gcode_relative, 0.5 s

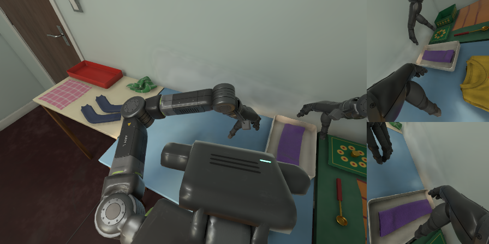R 633 -213 189, 1 0 -100, 76 65 0, 96, tips 15 -12 123, 21 105 124, 4 106 125, -13 107 122, -28 104 102. L 510 13 176, 0 0 -100, -72 69 0, 96, tips 15 12 123, 21 -106 124, 4 -106 125, -12 -107 122, -28 -105 102. Base. Camera 32 11 725, 58 33 -74, 44 -90 -5

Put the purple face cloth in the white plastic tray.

T1 G91 G1 X-78.8 Y6.0 Z19.7 A-0.1 B0.1 C-8.1 S96.0
T2 G91 G1 X-27.6 Y75.7 Z0.9 A0.2 B-0.4 C-10.2 S96.0
